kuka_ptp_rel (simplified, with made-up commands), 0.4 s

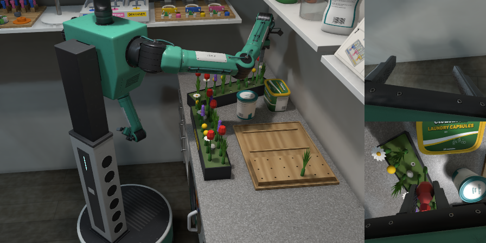R joints 72 40 -52 64 66 -108 57, 724 -422 1161, -2 0 -100, -66 -75 1, 30. L joints 33 4 -137 46 -140 90 -50, 330 286 586, 24 86 -44, 59 -49 -64, 110. Torso joints 798. Base. Camera -894 -1175 1939, 65 52 -56, 62 -79 -2

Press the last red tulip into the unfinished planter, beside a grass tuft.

R: PTP_REL {A1 1.59, A2 -5.94, A3 -1.19, A4 -8.11, A5 -2.60, A6 2.42, A7 -1.29}
R: GRIP(0.0)
L: PTP_REL {A1 0.01, A2 -0.01, A3 0.00, A4 0.09, A5 0.00, A6 0.12, A7 0.07}
